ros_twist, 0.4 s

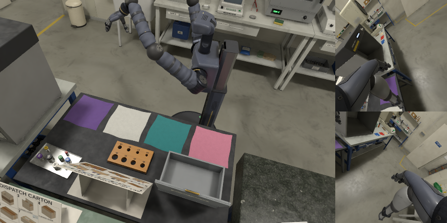R 441 -385 1354, 0 0 -100, 100 0 0, 96, tips 15 -12 123, 21 106 124, 4 106 125, -13 107 122, -28 104 102. L 611 21 1267, 0 0 -100, -100 0 0, 96, tips 15 12 123, 21 -106 124, 4 -106 125, -13 -107 122, -28 -104 102. Base. Camera 170 1227 2005, 4 -63 -77, -99 -14 6

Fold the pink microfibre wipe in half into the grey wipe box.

right_twist: {linear: {x: 0.001, y: 0.001, z: 0.002}, angular: {x: 0.00, y: 0.00, z: 0.00}}
right_gripper: {position: 0.096}
right_thumb: {thumb_x: 0.000, thumb_y: 0.000, thumb_z: 0.000}
right_index: {index_x: 0.000, index_y: 0.000, index_z: 0.000}
right_middle: {middle_x: 0.000, middle_y: 0.000, middle_z: 0.000}
right_ring: {ring_x: 0.000, ring_y: 0.000, ring_z: 0.000}
right_little: {little_x: 0.000, little_y: 0.000, little_z: 0.000}
left_twist: {linear: {x: -0.001, y: 0.004, z: 0.000}, angular: {x: 0.00, y: 0.00, z: 0.00}}
left_gripper: {position: 0.096}
left_thumb: {thumb_x: 0.000, thumb_y: 0.000, thumb_z: 0.000}
left_index: {index_x: 0.000, index_y: 0.000, index_z: 0.000}
left_middle: {middle_x: 0.000, middle_y: 0.000, middle_z: 0.000}
left_ring: {ring_x: 0.000, ring_y: 0.000, ring_z: 0.000}
left_little: {little_x: 0.000, little_y: 0.000, little_z: 0.000}
cmd_vel: {linear: {x: 0.000, y: 0.000}, angular: {z: 0.401}}
